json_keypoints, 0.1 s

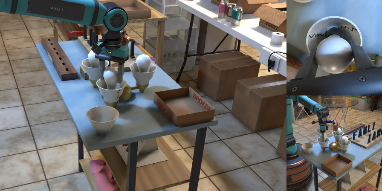R 700 0 134, 0 0 -100, -71 70 0, 57. Camera 261 -1155 726, 39 79 -47, 91 -42 5
{"arm": {"points": [699.7, -0.1, 253.7, 727.2, -27.2, 133.7, 672.4, 27.1, 133.7]}}

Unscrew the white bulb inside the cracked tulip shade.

{"arm": {"points": [699.5, 0.2, 253.4, 735.6, -6.3, 133.4, 663.2, 6.7, 133.5]}}
